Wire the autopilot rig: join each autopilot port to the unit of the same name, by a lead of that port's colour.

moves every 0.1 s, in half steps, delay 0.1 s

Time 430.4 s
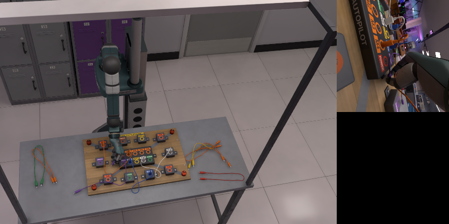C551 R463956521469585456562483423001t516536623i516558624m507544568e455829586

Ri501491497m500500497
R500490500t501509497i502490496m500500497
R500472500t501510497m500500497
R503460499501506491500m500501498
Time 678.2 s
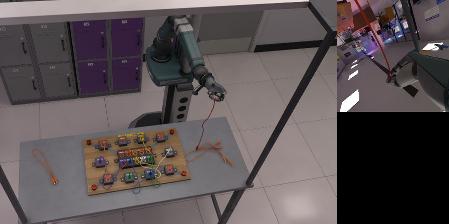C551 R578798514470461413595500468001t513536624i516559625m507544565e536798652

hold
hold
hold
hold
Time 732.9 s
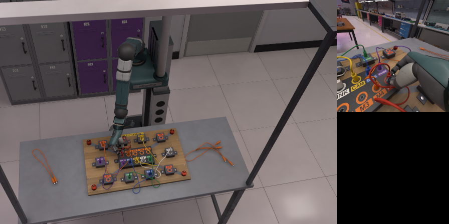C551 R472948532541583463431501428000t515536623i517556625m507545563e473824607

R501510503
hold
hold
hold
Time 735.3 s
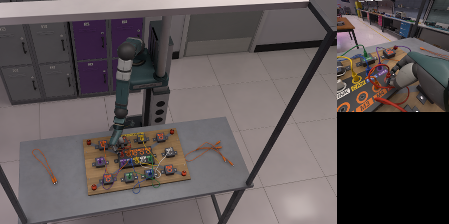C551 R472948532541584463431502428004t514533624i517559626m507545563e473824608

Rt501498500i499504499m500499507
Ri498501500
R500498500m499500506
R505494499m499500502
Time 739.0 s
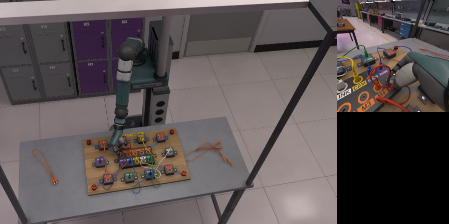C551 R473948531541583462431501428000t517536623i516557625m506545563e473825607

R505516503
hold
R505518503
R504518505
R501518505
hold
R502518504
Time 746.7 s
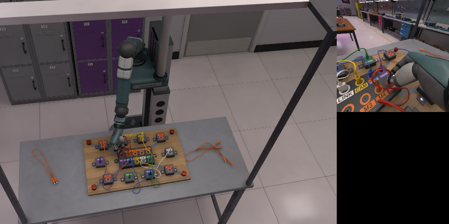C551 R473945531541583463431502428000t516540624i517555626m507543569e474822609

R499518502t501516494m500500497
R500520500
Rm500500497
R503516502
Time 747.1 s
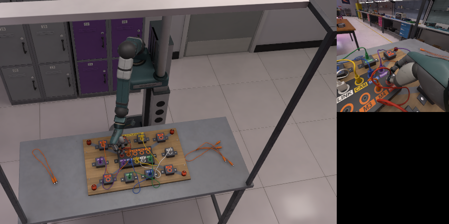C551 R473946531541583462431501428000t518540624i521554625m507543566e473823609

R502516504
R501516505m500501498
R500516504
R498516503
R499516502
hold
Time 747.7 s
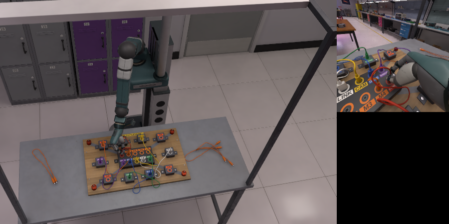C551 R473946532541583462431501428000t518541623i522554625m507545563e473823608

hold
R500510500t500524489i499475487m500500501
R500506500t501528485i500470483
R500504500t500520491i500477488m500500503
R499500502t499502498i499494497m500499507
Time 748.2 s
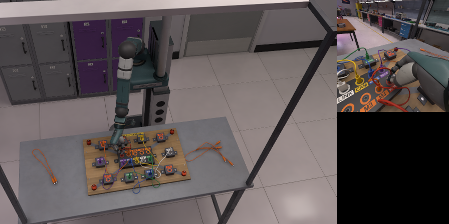C551 R474945531541583463431502428000t517541623i518554625m507545563e474822609

Rt498490501i498509500m500498508
Rt499488501i498511500m500499508
Rt499488501i497511500m500500502
Rt500494501i498506501m500500502
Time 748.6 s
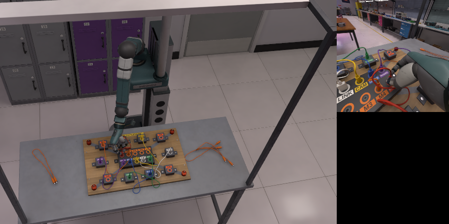C551 R473945531541583463431502428005t515532624i516562625m507543572e474822609

Rt500499500i499501500m500501502
Ri500499500
hold
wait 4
R489486510500502500500
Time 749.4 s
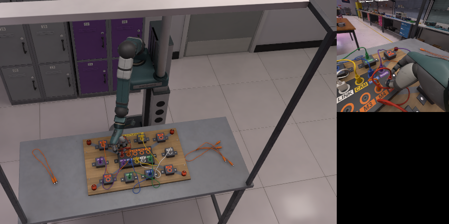C551 R473945531541583463431502428010t515529624i515565625m507544574e473822609

R479468520500504500500
R476442521500504500500
R483426518501502503500
R489428510500492512500
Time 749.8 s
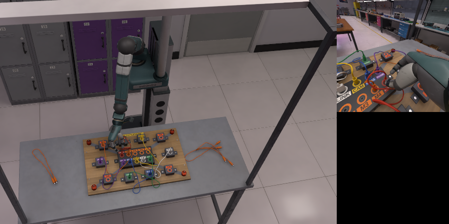C551 R470939534540583462429502429010t515529624i515565625m507544574e472817614

R495442504500482521500t500496500i500504500
R500460500498478524500
R503472499498478524500
R503482499498482520500
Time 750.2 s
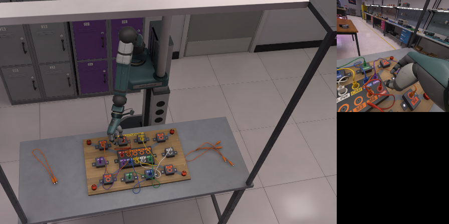C551 R468926536533588465437493423014t515527624i515567625m507544575e473808622

R503488499500488512500
hold
R500498500499498502500
R500500500
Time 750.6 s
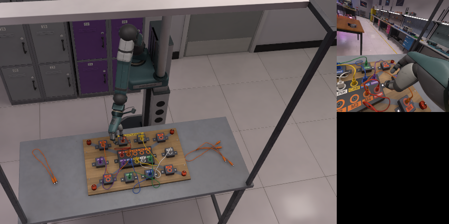C551 R469924536527590468445487417016t515525624i515569625m507544575e474806624

hold
R503500499 B501500501
B506500510
R500500500 B515500525
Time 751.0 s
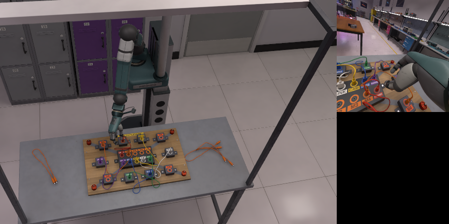C551 R469924536527590467446486417016t515525624i515569625m507544575e474807624

R500500500 B522501537
B521501534
B512500517
R501500503 B511500502
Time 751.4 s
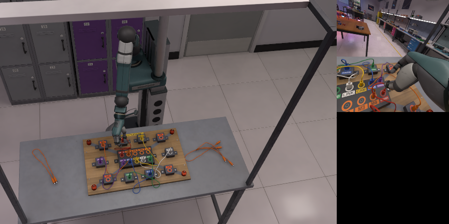C551 R475924531530590470453486413016t515525624i515569625m507544575e472806620

R501498503 B522500498
B538500499
B547500499
B547500499
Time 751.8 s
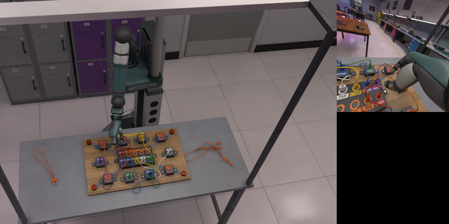C551 R468924528530590470454486412016t515525624i515569625m507544575e464806616

B538500499
B523500499
B507500502
B500500511
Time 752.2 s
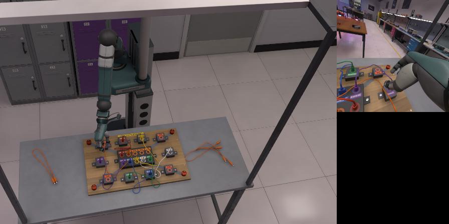C551 R451924522531590470453486413016t515525624i515569625m507544575e449806611

B500500525
R500500500 B503500539
B504500549
R503500499 B505500558
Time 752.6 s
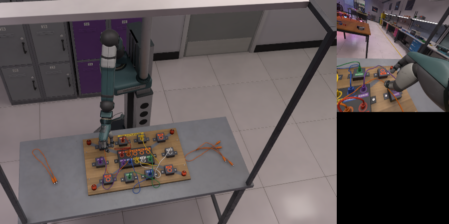C551 R460924522532590472459486410016t515525624i515569625m507544575e452806610

B505500565
B505500572
B505500577
R502500501 B506500580
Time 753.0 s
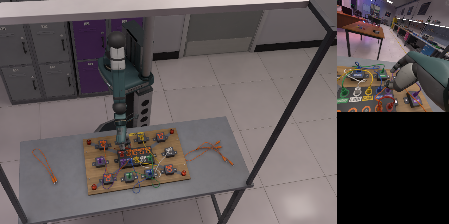C551 R486924522537590478476486404016t515525624i515569625m507544575e461807607

B506500580
B506500579
B506500576
B505500570
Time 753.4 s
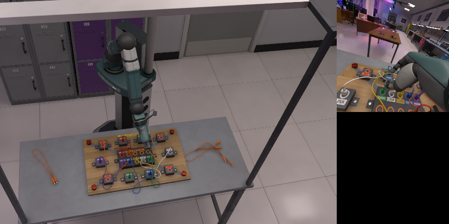C551 R518924530541590487499486401016t515525624i515569625m507544575e474807607

B505500563
B504500554
R497500501 B503500545
B502500534
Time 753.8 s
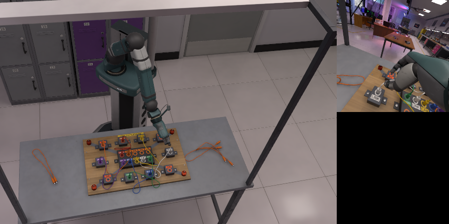C551 R541924541543590495518486403016t515525624i515569625m507544575e484807609

B502500521
R498498499 B501500508
hold
R498500499
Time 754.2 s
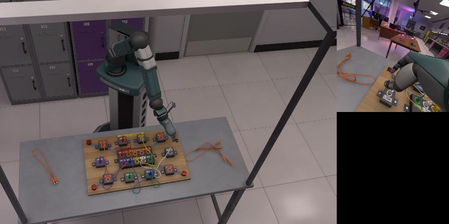C551 R549924547543590498524486404016t515525624i515569625m507544575e487806610

hold
hold
hold
hold
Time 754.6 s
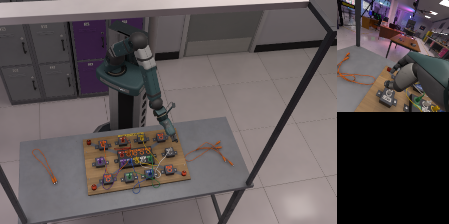C551 R549924546543590498524486404016t515525624i515569625m507544575e487807610

hold
R507502500496496502500
R517504498494490506500
R531506499488484509500
R542510499484478511500
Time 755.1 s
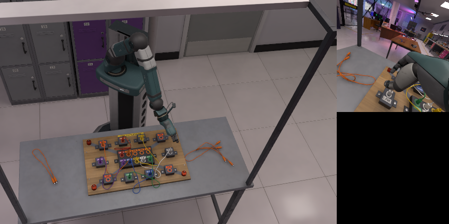C551 R550924546541591497528485405016t515525624i515569625m507544575e488807609

R550510497480474514500
R554512499479472516500
R556510500478472515500
R556508500478472515500
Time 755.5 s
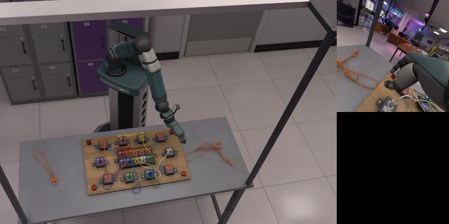C551 R560927545533594492546476414016t515525624i515569625m507544575e493811608

R556504500478472515500
R556502500478472515500
R556502500478472515500
R556500500476474514500
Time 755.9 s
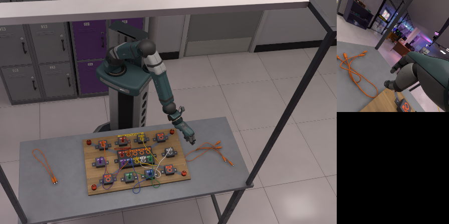C551 R571928545525595482565470430016t515525624i515569625m507544575e499816608

R555502502476474514500
R555502502476474514500
R556502503474474513500
R557502501474474513500
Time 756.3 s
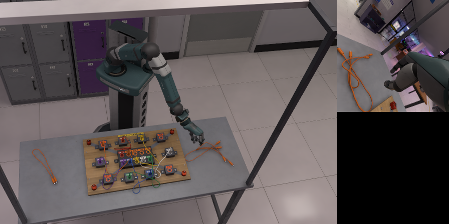C551 R582928544520593470580467450016t515525624i515569625m507544575e504820608

R557502501473474514500
R555502502473476514500
R555502502472476512500
R555504502472476512500
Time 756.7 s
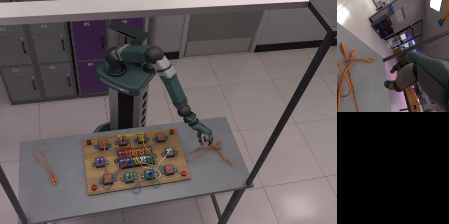C551 R594929544517588455591468473016t515525624i515569625m507544575e509826608

R556506500472476512500
R557510501471476513500
R555518502471478513500
R555526502471478511500
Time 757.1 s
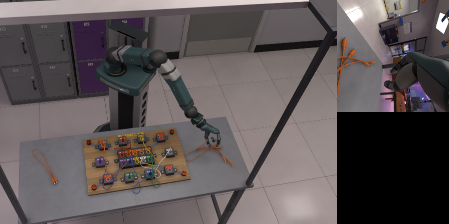C551 R606930543518579441596474495016t515525624i515569625m507544575e515833608

R557536501471478511500
R556544500470478512500
R555556502470480512500
R552566503471480511500
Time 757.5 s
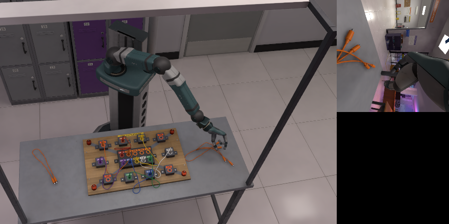C551 R617937542522567429598484515016t515525624i515569625m507544575e521846608

R537574501480486507500
R521574500489492503500
R508558502
R502538504498498499500
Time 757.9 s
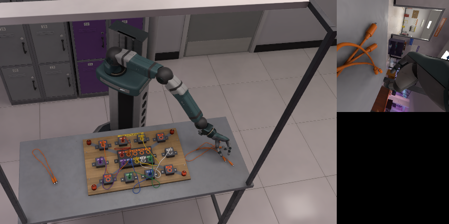C551 R626951542526557422596493527016t515525624i515569625m507544575e526864608

R501516503
R499506502
hold
R499500502500500500500
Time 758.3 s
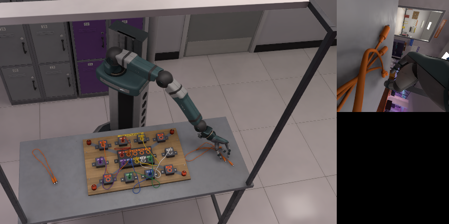C551 R626956542526556421596493527016t515525624i515569625m507544575e526869608

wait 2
R499512502t500502500i500499500
R500522504t501506499i501495499m500500498
R500526504t500504500i500496500m499500500
R499516502t500503500
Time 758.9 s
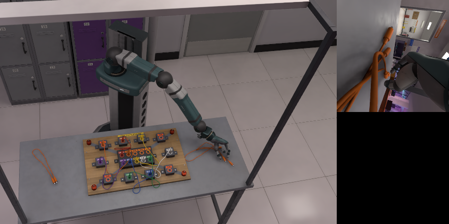C551 R626959542526556421596493527013t515527624i515567625m507544574e526871608

R497512501t500502501i500498501
R500506500t500499500i500501500
R500506500t501503499i501496499m500500499
R500508500t502509498i501491498m500500497
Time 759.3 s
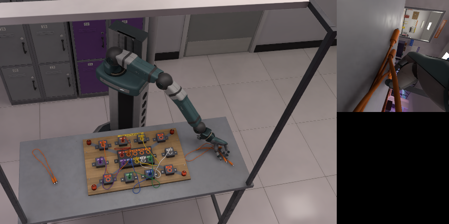C551 R626961543526556421596493527009t514530624i516565625m506544574e526874608

Rt502512497i501488497
Rm500500497
Rm500500497
Ri501492498m500500497
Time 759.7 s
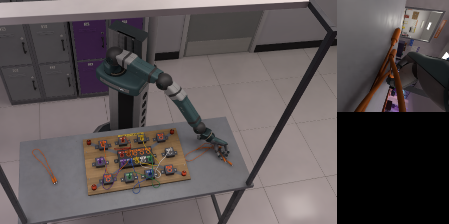C551 R626961543527555421596493527000t514536623i516560624m506544571e526875608

Rm500500497
Rt502506499m500500497
Rt502507498i501491497m500500497
Rm500500497
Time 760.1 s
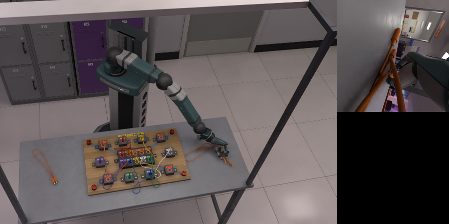C551 R626961543527555421596493527000t514536623i516559625m506544567e526875608

Rt502508498m500500497
R497502501m500500497
R495482501497500501500t502509498i501490497m500501498
R490460501493498500500i502489497
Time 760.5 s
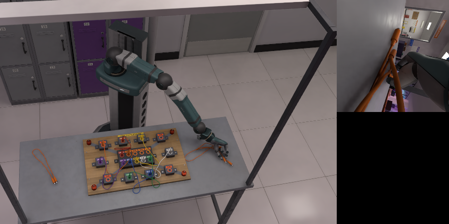C551 R626961543527556421596493527000t514537623i516559625m506544564e526874608

R477434500480494498500t502509497
R463422499470492496500t501505498i501493498
R456416500465494496500t501504499i501495498
R453416498465494496500t501506499i501493498
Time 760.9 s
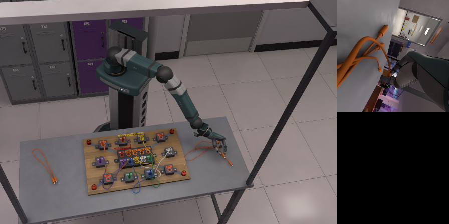C551 R621947543531542415595496532001t515536623i516559625m506545563e525861608

R448414497466498494500t501508498
R446414496467500492500t501509497i501491497
R445414495468500491500t501510496i501489496
R445418495470502492500
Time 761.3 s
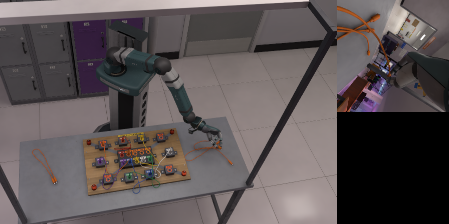C551 R610928543534519408594500535000t515537624i516559625m506545563e521845609

R447418495468504491500t501511497i502488496
R450420494467504490500
R457426494465504489500
R466430494465504489500
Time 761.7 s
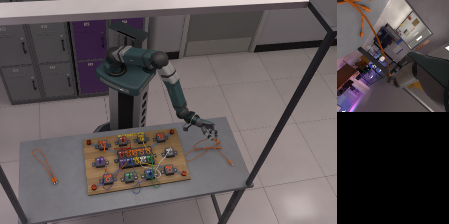C551 R600910542533495406594501533000t515537624i516558625m506545563e516835609

R475438495465506489500
R480440495463506488500
R484444495464508490500
R486444496464508490500
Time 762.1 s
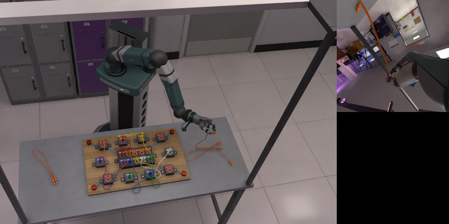C551 R595896542528469409596501529000t515537624i516559625m506545563e515832609

R489440496464510490500t501508497i502490497
R490438497464510490500t500507497i501491497
R493432496466512491500t500503499i501495499
R493428496465514493500m500500501
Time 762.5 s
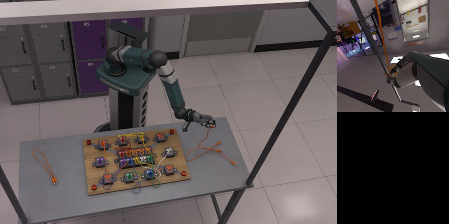C551 R592882542519445418598501522000t515537624i516559625m506545563e514833608

R496422495466516494500
R500416496468516495500t500505499m500499502
R502408497470516496500
R502402497473514496500
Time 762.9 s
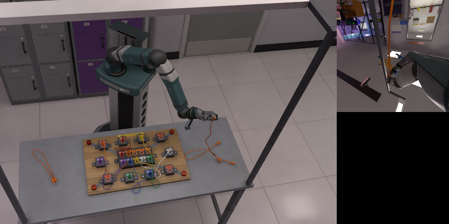C551 R591865541508427433599502510001t515536624i516559625m506544564e513831608

R501398498479512497500
R501400498485510498500
R500398500491506499500
R500398500
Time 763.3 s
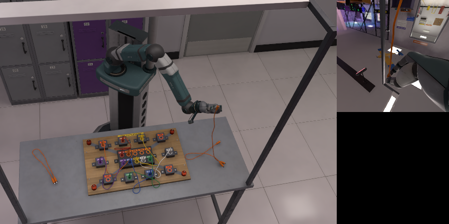C551 R591843541501418443600500502000t515536624i516559625m506544565e510824610

R499400502498500499500
R499408502
R502430501
R502454501
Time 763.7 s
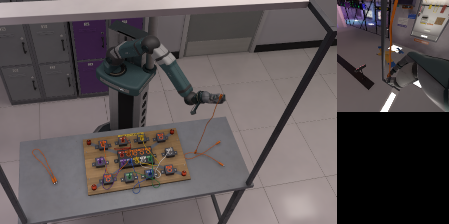C551 R591823541501417444600500501000t515536624i516559625m506544565e504814615

R500478500
hold
R500500500
hold
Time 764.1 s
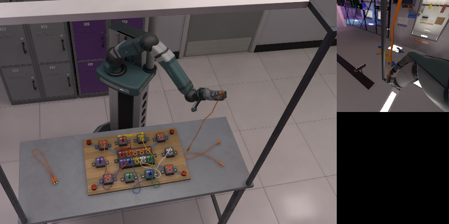C551 R591819541501417444600500501000t515536624i516559625m506544565e502812616

hold
hold
hold
hold
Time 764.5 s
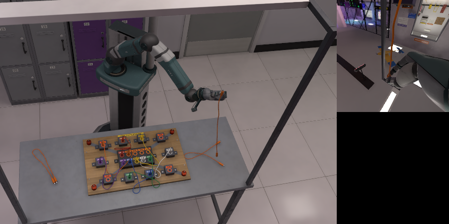C551 R592819541501417444600500501000t515536624i516559625m506544565e502812616

hold
hold
hold
hold
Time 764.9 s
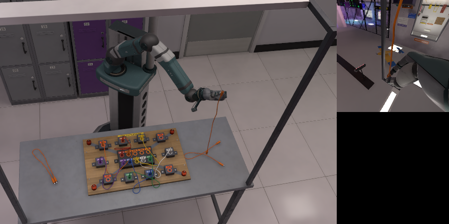C551 R592819541501417444600500501000t515536624i516559625m506544565e502812616

hold
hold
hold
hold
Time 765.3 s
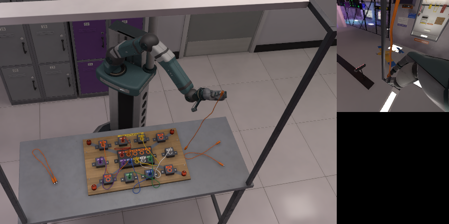C551 R592819541501417444600500501000t515536624i516559625m506544565e502812616

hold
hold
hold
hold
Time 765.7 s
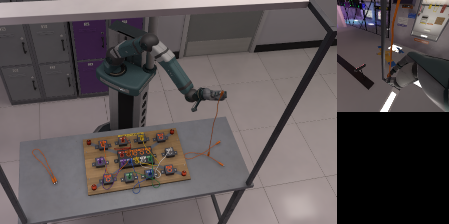C551 R592819541501417444600500501000t515536624i516559625m506544565e502812616

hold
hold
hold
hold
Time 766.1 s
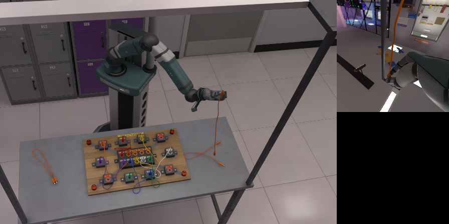C551 R592819541501417444600500501000t515536624i516559625m506544565e502812616

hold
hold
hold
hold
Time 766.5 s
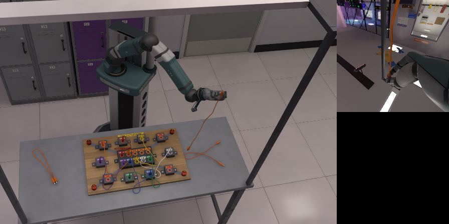C551 R592819541501417444600500501000t515536624i516559625m506544565e502812616

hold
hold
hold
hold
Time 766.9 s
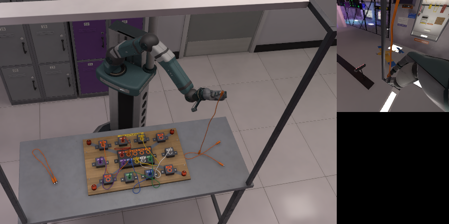C551 R592819541501417444600500501000t515536624i516559625m506544565e502812616

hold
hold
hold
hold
